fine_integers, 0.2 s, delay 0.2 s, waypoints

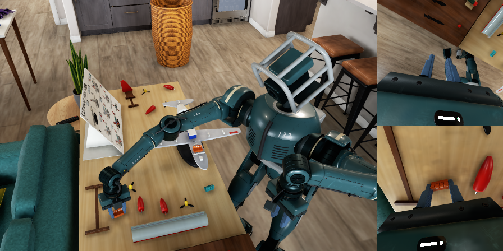R 647 -297 16, 0 0 -100, -96 29 0, 39. L 404 230 287, 1 0 -100, -26 -96 0, 29. Base. Camera 962 418 1069, -54 -55 -64, -71 70 1
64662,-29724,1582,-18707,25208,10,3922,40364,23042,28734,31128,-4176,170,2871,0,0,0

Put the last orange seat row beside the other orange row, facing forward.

62511,-26838,5259,-18814,25140,11,2822,40347,23034,28755,31129,-4179,332,2871,78,18,5
